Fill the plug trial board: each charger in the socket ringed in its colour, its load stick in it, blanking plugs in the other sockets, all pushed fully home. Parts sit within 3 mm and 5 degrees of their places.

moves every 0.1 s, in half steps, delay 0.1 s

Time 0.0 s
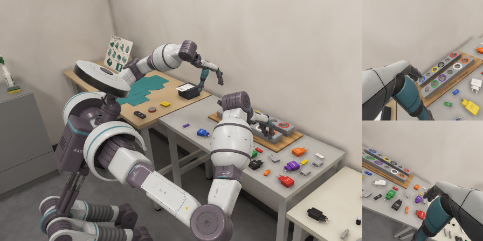C530 R560695529500600500586500551119t521486652i530630654m506630655e505699422 L525685654499600500414499449119t522514652i530370654m506370654e415670705

hold
R500496500 L500496500
R500488500e499486498 L499486498e509512496
R500476500e496472497 L499474498e514514493
R499462498e494460496 L499464498e515506491
R497454499e495454498 L498454501e513492490
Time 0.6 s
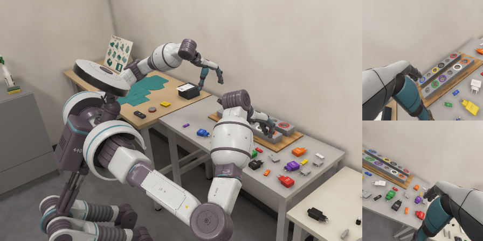C530 R560691529500600500586500551119t521486652i530630654m506630655e505695422 L525681654500600500414500449119t522514652i530370654m506370654e417671703

R497446499e497450499 L498446501e514484487
R500438500e503450505 L500440500502500499500e516478486
R501438502502500499500e503452505 L500440500e514472487
R501446502e502454504 L502446499e510470489
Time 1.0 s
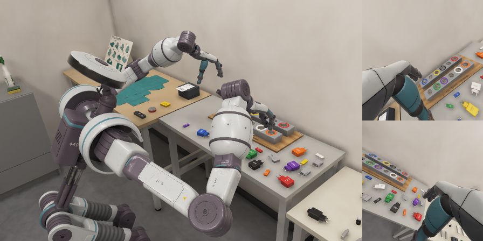C530 R560681528500600500586500551119t521486652i530630654m506630655e505687422 L524671654500600500414500450119t522514652i530370654m506370654e419668701

R500456500e498460501 L500454500e507472490
R499456498e498458501 L500456500e505472491
R500456500e498456501 L500456500e503470492
R500456500e497456499 L500458500e503470492
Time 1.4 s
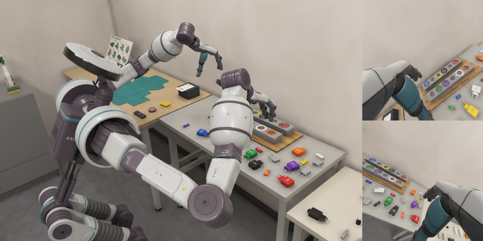C530 R560671529501600501586499551119t521486652i530630654m506630655e505678423 L524660654500600500414500450119t522514652i530370654m506370654e421663699

R500456500e498456501 L500456500e505470491
R500456500e497458499 L500456500e505470491
R500458500e497460499 L499458498e503470492
R500462500e496460500 L500460500e500470491
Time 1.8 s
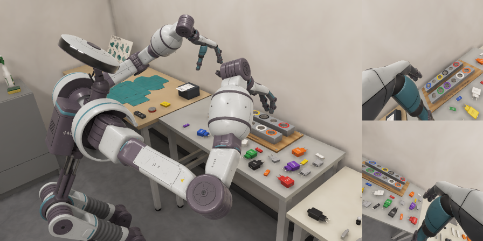C530 R560662529501600501586499551119t521486652i530630654m506630655e505669423 L524651654500600500414500450119t522514652i530370654m506370654e421656697

R499456498e496456500 L500456500e502468490
R500454500e495452498 L500454500e499466489
R500454500e495450498 L499456498e499466489
R500456500e492452497 L500458500e499466487
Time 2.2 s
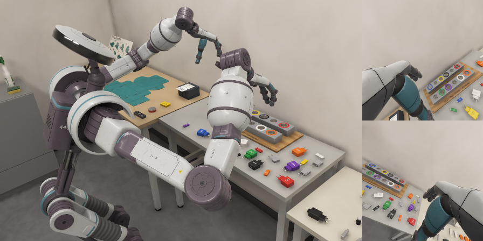C530 R560653528501600501586499551119t521486652i530630654m506630655e504661423 L524643654500600500414500450119t522514652i530370654m506370654e422650695

R500456500e492450497 L500456500e499468485
R500458500e489448496 L500458500e499468483
R500466500e486448493 L500468500e494472483
R502480499e488458493 L503484501e495486485
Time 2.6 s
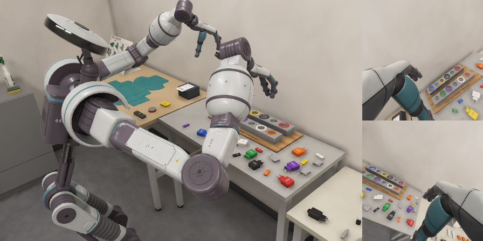C530 R560643528501600501586499551119t521486652i530630654m506630655e502648422 L524633654500600500414500450119t522514652i530370654m506370654e421642692

R503496501498500501500e493478494 L503498501498500501500e502506486
R503506501 L504508503e508518489
hold
hold
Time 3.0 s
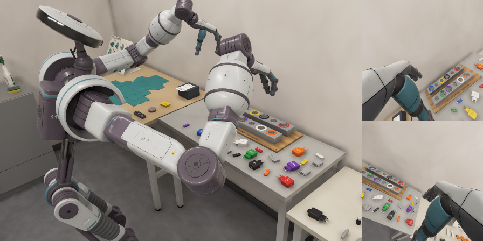C530 R560643529500600500586500551119t521486652i530630654m506630655e501645422 L525633654499600499414499450119t522514652i530370654m506370654e422644690

hold
hold
hold
Ri499500500m500492500
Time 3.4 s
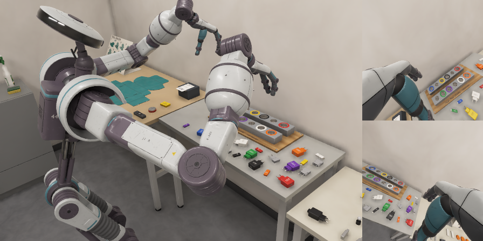C530 R560642528500600500586500551119t521486652i530630654m506630655e501645422 L525632654500600500414499450119t522514652i530370654m506370654e422643690

R501500502i496500500m500468494
Ri493500499m501438471
Ri493500499m502436445
hold
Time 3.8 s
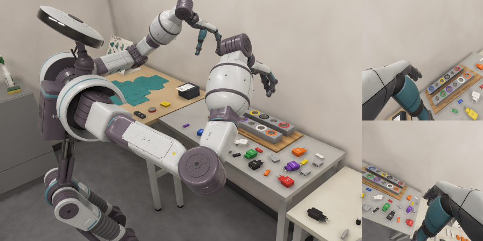C530 R560643529500600500586500551106t521486652i526629653m506595647e501645422 L525632654500600500414499450119t522514652i530370654m506370654e422643690

hold
Rm501497491
Rm501499493 L500500500
hold
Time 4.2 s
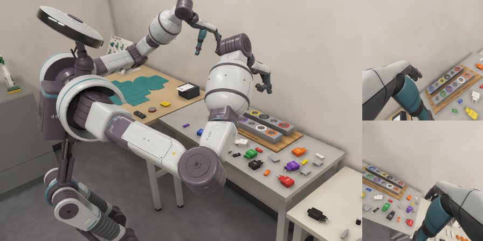C530 R560642529500600500586500551086t521486652i522629653m508555599e501645422 L525632654500600500414500450119t522514652i530370654m506370654e422643690

hold
hold
R499500503503500501500
R496502506504500503500
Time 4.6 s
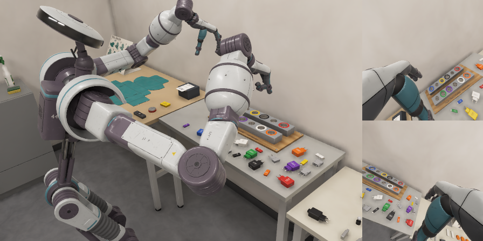C530 R560642529500600500586500551086t521486652i522629653m509555593e501645422 L525632654500600500414500450119t522514652i530370654m506370654e422643690

R494504511507500506500
R491506518511500508500
R488508526515502513500
R484508532518502516500e499506498
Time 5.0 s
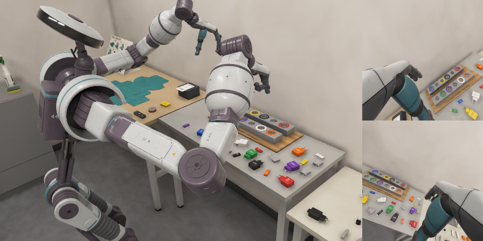C530 R559643532496600505586501551086t521486652i522629653m509555593e501646422 L525632654500600500414500450119t522514652i530370654m506370654e422643690

R481508535522502518500e496504497
R478506539525502521500e496506495
R474504543530504526500e494510496
R471504547532506531500e494514496
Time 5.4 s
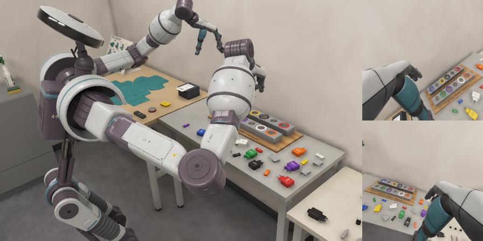C530 R554645540483596521586505550086t521486652i522629653m509555593e501647422 L525632654500600500414500450119t522514652i530370654m506370654e422643690

R468498550534506535500e494512496
R467494553537508540500e496512497
R467488553539510546500e495518498
R469478552542512551500e495520498
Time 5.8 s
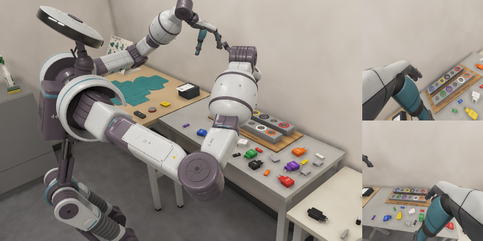C530 R546644551461581544586515548086t521486652i522629653m509555593e500650422 L525633654500600500414500450119t522514652i530370654m506370654e422643690

R472470548543512555500e491518495
R476466544544514561500e491520495
R484456541545516567500e492518497
R494452534543518573500e489522496
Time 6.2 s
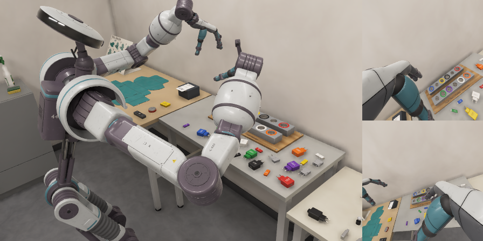C530 R540636562441545567581535548086t521486652i522629653m509555593e499653422 L525632654500600500414500450119t522514652i530370654m506370654e422643690

R506446528543520577500e489524496
R522442518543522583500e489524494
R536446510544522590500e489522494
R552450498544520594500e486524493
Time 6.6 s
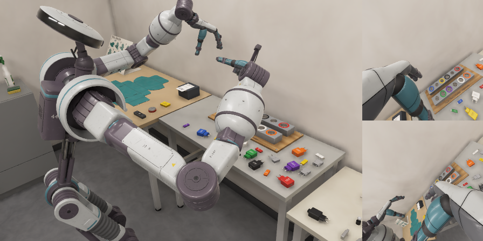C530 R542622568442490581561560551086t521486652i522629653m509555593e498658421 L525633654500600500414499450119t522514652i530370654m506370654e422643690

R569454487544520599500e484524494
R586464477544520603500e484528494
R601474466545520609500
R612486452547518615500
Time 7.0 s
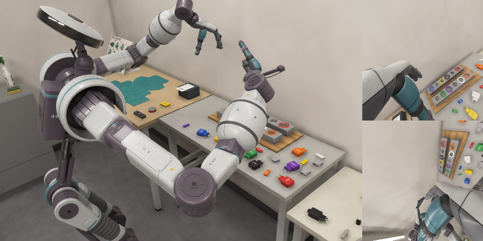C530 R558611564480437575522572566086t521486652i522629653m509555593e495662420 L525632654500600500414500450119t522514652i530370654m506370654e422643690

R618498440551516618500
R618512431553514619500
R613530425556510620500
R609550420558508619500
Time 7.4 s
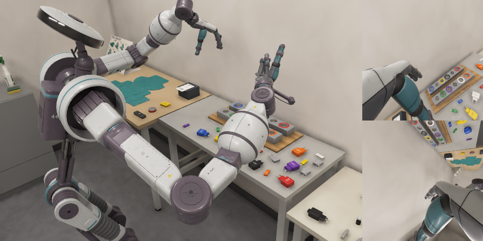C530 R588612549554429545475537589086t521486652i522629653m509555593e490670419 L525632654500600500414500450119t522514652i530370654m506370654e422643690

R600572420560506618500
R589590421563506616500
R574606423567506614500
R561618427568506612500
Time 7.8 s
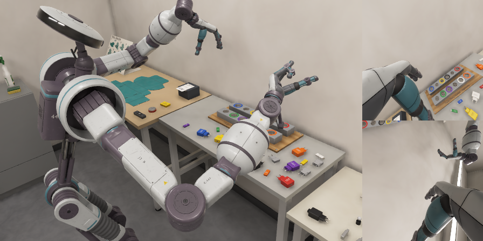C530 R608631532595479521473473592086t521486652i522629653m509555593e485676418 L525632654500600500414500450119t522514652i530370654m506370654e422643690

R544624433569506609500e471536496
R528628438571508608500
R516630444567510606500
R506630457559512598500
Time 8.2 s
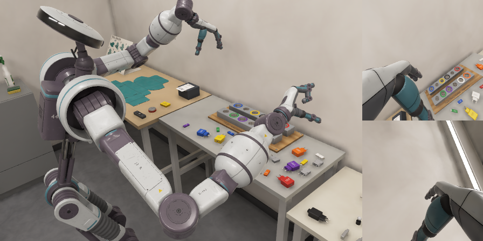C530 R614659519588542523517428567086t521486652i522629653m509555593e480682416 L525632654500600500414500450119t522514652i530370654m506370654e422643690

R502622475545510587500
R499614494533508575500e505504506
R500598504520504566500e516494510
R496594511512500558500e521490512
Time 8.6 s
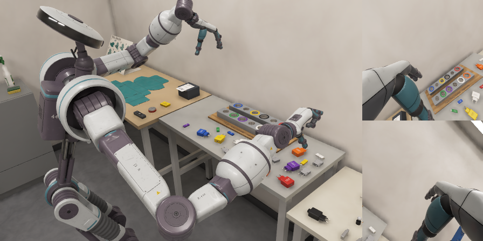C530 R613682517560573533556432547086t521486652i522629653m509555593e479682415 L525632654500600500414500450119t522514652i530370654m506370654e422643690

R493578510506496550500e526478508
R488574508504496547500e525476506
R486562507505496544500e523476507
R483552506505496544500e521476508
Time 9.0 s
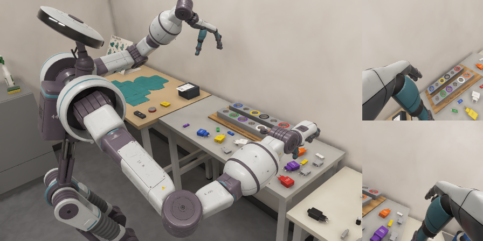C530 R610699519531587538576453546086t521486652i522629653m509555593e483680418 L525632654500600500414500450119t522514652i530370654m506370654e422643690

R479546503506494541500e520478506
R477540502506494537500e518480505 L500502500
R478534501505494533500e515480504
R479524499505494531500e515480504
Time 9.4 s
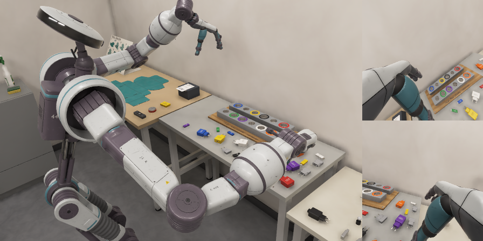C530 R605708520505590543584474547086t521486652i522629653m509555593e487676419 L525632654500600500414500450119t522514652i530370654m506370654e422643690

R479520497505496529500e512482501
R479516499506496526500e512486503
R482510500507496523500e511486504
R484508499506496522500e508488503
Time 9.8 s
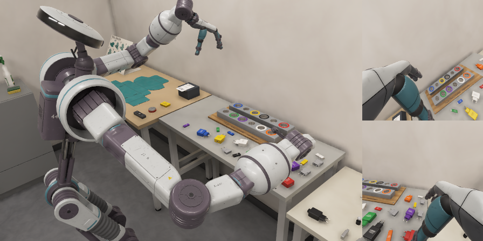C530 R599712520484587546586490549086t521486652i522629653m509555593e490671419 L525632654500600500414500450119t522514652i530370654m506370654e422643690

R488504497504496518500e507488501
R489502496504496514500e507492501
R489504496503498512500e504494500
R492500497502498510500e503494501
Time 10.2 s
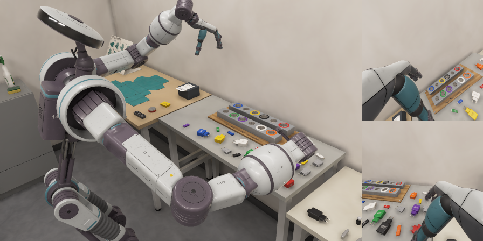C530 R596713520475584548586497551086t521486652i522629653m509555593e491670420 L525632654500600500414500450119t522514652i530370654m506370654e422643690

R493500499502498508500
hold
R500500500501500502500
hold
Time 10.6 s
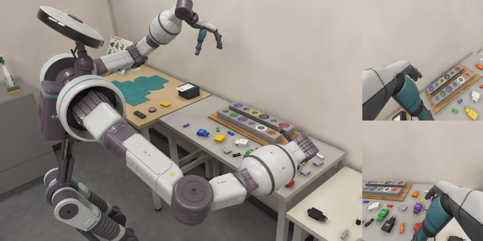C530 R595713520470582549586500552086t521486652i522629653m509555593e492669420 L525632654500600500414500450119t522514652i530370654m506370654e422643690

R500500500
hold
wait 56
R500500509t500501500i500492502 L489506505e480488514
R500502520500502500500t500504501i500489502 L474512510500502500500e456476529
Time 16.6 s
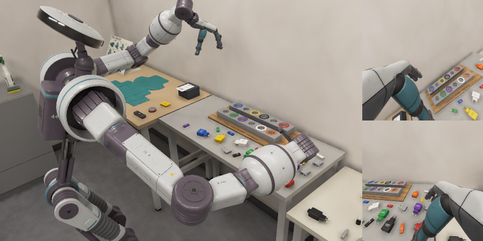C530 R595713520470582549586500552085t521486652i522628653m509555593e492669420 L524633654500600500414500450119t522514652i530370654m506370654e421643690

R497514541500504500500t500507501i500487501 L447524523500504500500e421470548
R497530559500506500500t500510501i500488500 L425536533500506500500e403492552
R494548578500506500500t500511501i500489500 L409544542498508501500e390518549
R496558586500506500500t500511500i500489500 L403548543498510501500e385534543
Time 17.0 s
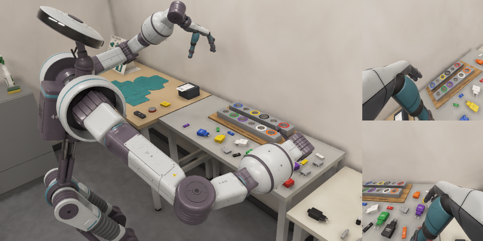C530 R595717529471582550587500549068t522495653i522613654m509555593e493672423 L513638659500600501412500452119t522514652i530370654m506370654e408639698

R498562589499508498500t500511500i500489500 L400550545498508501500e376534538
R497566588499508498500t500511500i500489500 L399552543498508501500e369530532
R496564586499508498500t500511500i500494500 L396550542498508501500e368528524
R496564581500508500500t500511500i500495500 L396550542498508501500e366530516
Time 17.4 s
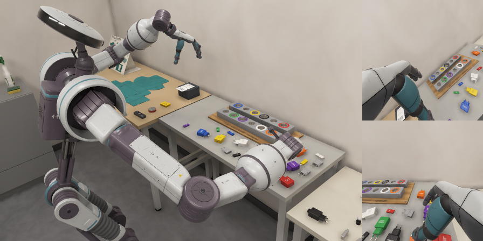C530 R594729546474582551589500545048t522509653i522599654m509555593e496680432 L493648667500600500409500458119t522514652i530370654m506370654e384646706

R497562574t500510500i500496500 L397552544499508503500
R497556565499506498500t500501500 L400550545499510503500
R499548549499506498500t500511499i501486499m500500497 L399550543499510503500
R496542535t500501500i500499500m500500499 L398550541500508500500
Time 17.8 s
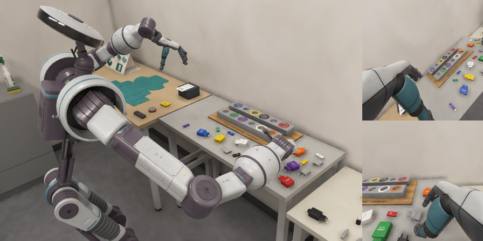C530 R594741561476582552591500541037t522517653i522595654m509555593e498689443 L473658676499600500407500464119t522514652i530370654m506370654e356650708

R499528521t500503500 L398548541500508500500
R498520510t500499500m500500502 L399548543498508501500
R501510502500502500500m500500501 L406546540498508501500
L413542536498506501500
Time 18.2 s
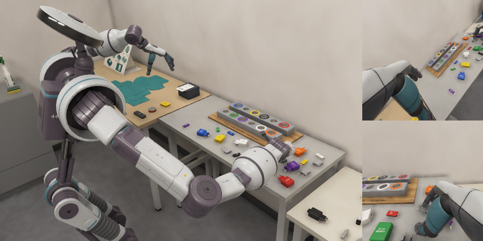C530 R594746565477582552591500541032t522521653i522594654m509554593e499692447 L452667684499600501405500469119t522514652i530370654m506370654e323642704

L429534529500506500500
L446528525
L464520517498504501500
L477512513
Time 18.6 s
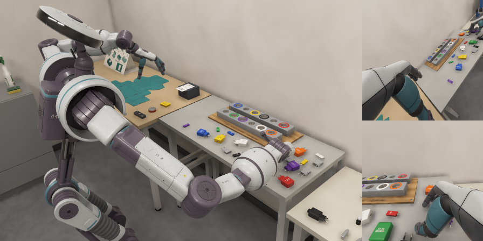C530 R594746565477582552592500540032t522522653i522594654m509554593e498693447 L439674690499600501404500472119t522514652i530370654m506370654e301626696

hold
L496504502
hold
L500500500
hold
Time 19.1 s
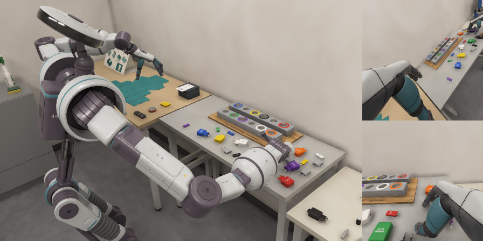C530 R594746565477582552592500540032t522522653i522594654m509554593e498693447 L437675691499600500404499473119t522514652i530370654m506370654e298622694

R496496502
R489486505
R471478514503498501500
R446476525505496502500e491492476
R419482536508492503500
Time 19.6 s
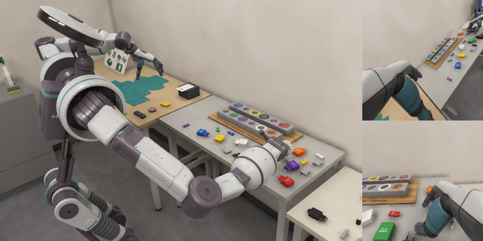C530 R590743567476581553591500541032t522522653i522594654m509554593e497692445 L437675691499600500404499473119t522514652i530370654m506370654e298622694

R403484543508492503500
R396492547509492505500
R395496549509492505500
R394502547509490505500
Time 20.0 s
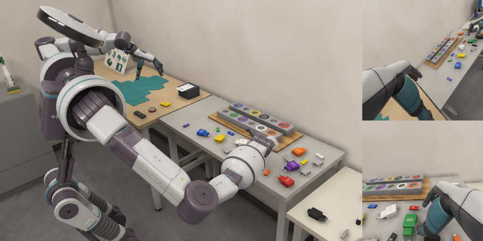C530 R573741574473579556590499544032t522522653i522594654m509554593e494693441 L437675691499600500404499473119t522514652i530370654m506370654e298622694

R395504549509490505500
R400506545509492505500
R407510541507492506500
R421516535507494506500
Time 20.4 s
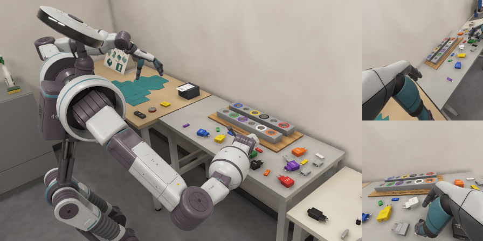C530 R549741585467574559587499550032t522522653i522594654m509554593e488698439 L437675691499600500404499473119t522514652i530370654m506370654e298622694

R441520530506494504500e486518504
R460524519504496503500
R480520509
R491514504
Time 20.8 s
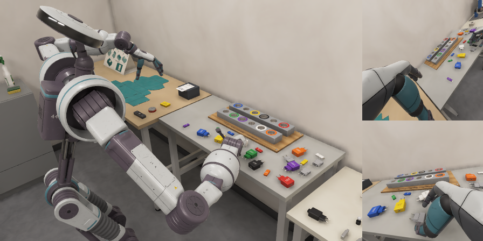C530 R538745590464572560585499553032t522522653i522594654m509554593e486702439 L437675691499600500404499473119t522514652i530370654m506370654e298622694

R498508501
R500502500
hold
hold
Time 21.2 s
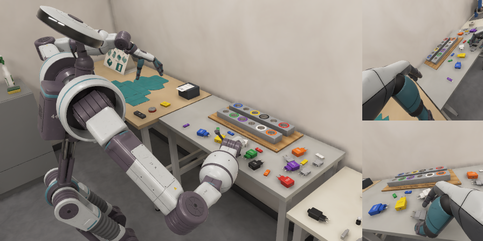C530 R538746590464572560585499553032t522522653i522594654m509554593e485702440 L437675691499600500404499473119t522514652i530370654m506370654e298622694

hold
R505502502
R510506507501502502500
R510516507501504502500
R507526506
R504528500
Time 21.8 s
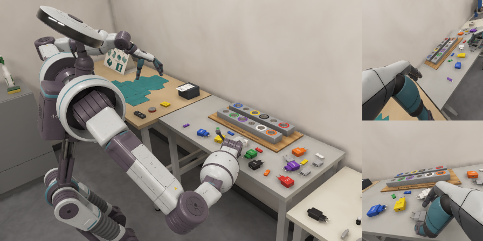C530 R539748591464571560586500552032t522522653i522594654m509554593e485703441 L437675691499600500404499473119t522514652i530370654m506370654e298622694

R502520499
hold
hold
Rt499500500
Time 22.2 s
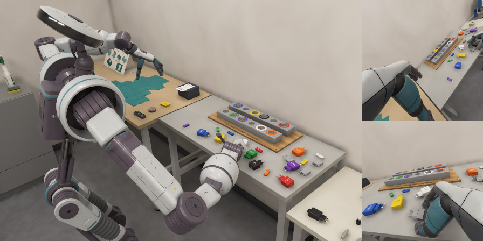C530 R539751591464571561586500551032t522522653i522594654m509554593e485704442 L437675691499600500404499473119t522514652i530370654m506370654e298622694

Ri499500500
Rt498500500
Rt499503500i500497500
Rt499505500i500496500
hold
Rt499504500i500496500
Rt499504500i501496500
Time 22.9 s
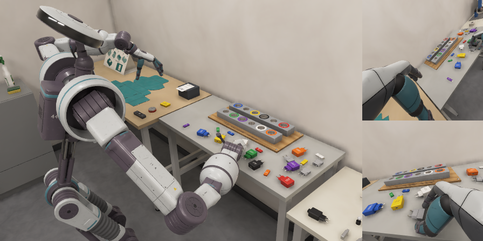C530 R539751591464571561586500551028t522525653i522591654m509554593e485704442 L437675691499600500404499473119t522514652i530370654m506370654e298622694

Ri501496500
Rt499504500i501496500
Rt499504500i500496500
Rt499505500i500496500
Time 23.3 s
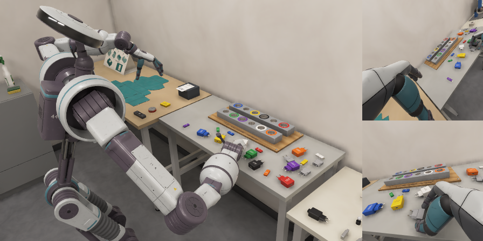C530 R539751591464571561586500551023t523527653i523587655m509554593e485704442 L437675691499600500404499473119t522514652i530370654m506370654e298622694

Rt498505500i500496500
R501502502t498505499i500496500
Rt498503499i500498500
Rt499510498i501491498m500500497
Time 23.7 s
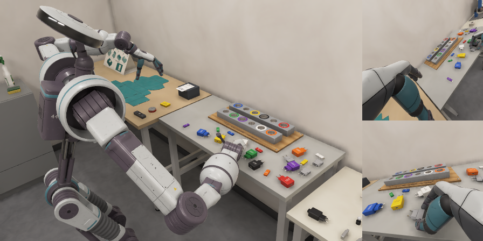C530 R539751592464571560586500551018t523531654i523584655m509554593e485705442 L437675691499600500404499473119t522514652i530370654m506370654e298622694

Rt500517496i502484496m500499496
Rt500519495i502483495
Rt500520495i503482495m500500496
Rm500500496
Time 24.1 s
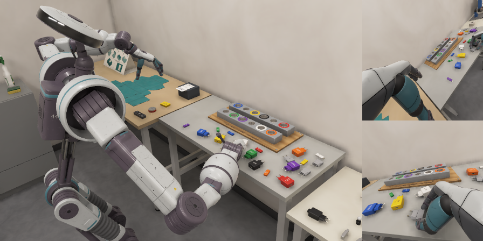C530 R539752592464571560586500551015t523532653i523582655m509554589e485705442 L437675691499600500404499473119t522514652i530370654m506370654e298622694

Rm500500496
Rm500500496
hold
R501496502m500500496
